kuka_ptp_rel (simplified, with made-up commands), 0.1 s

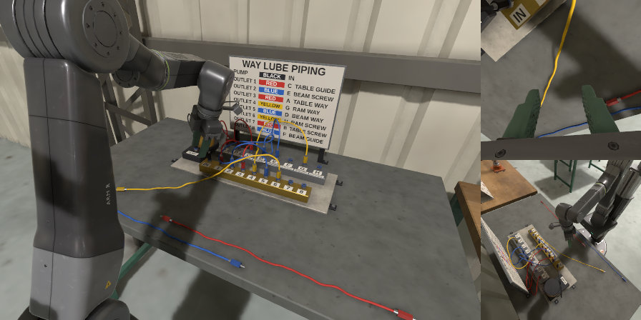R joints -15 30 72 19 78 39, 555 140 973, -6 32 -95, -49 -84 -25, 44. Torso joints 350. Base. Camera 27 -307 1356, 74 42 -53, 49 -87 0

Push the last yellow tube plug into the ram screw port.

PTP_REL {A1 -0.82, A2 0.41, A3 -0.21, A4 2.77, A5 1.26, A6 2.95}
